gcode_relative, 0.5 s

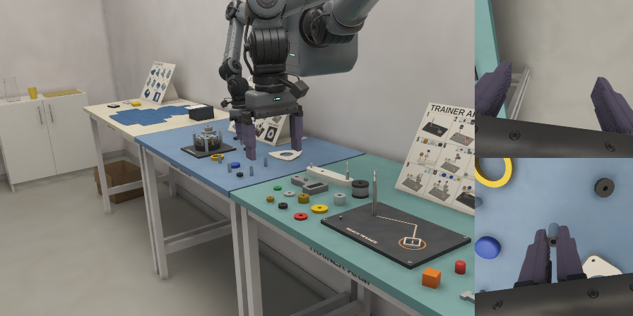R 155 -391 91, 0 0 -100, -73 -68 0, 13. L 349 599 322, 0 0 -100, 99 13 0, 94. Base. Camera 653 1496 601, -23 -93 -30, -96 26 -7

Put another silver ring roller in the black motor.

T1 G91 G1 X67.8 Y40.7 Z36.5 A0.0 B0.0 C0.0 S0.0
